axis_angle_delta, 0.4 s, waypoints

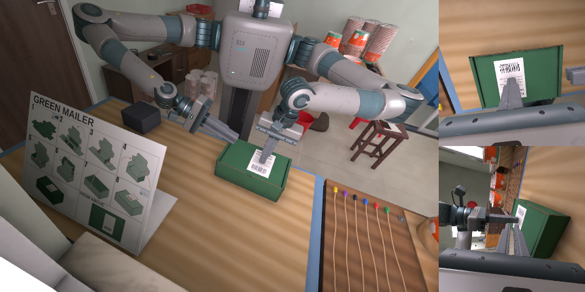R 543 -16 160, 15 93 -34, -5 -34 -94, 10. L 553 101 101, -2 -7 -100, -26 -96 7, 0. Base. Camera 1070 -40 585, -74 -3 -67, -15 98 13

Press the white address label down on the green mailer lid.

right position: 0.0 0.0 0.0; rotation: -0.24 -0.73 0.64 0.1
left position: 0.6 -0.1 0.8; rotation: -0.09 -0.99 0.12 0.2
base: 0.0 0.0 0.0
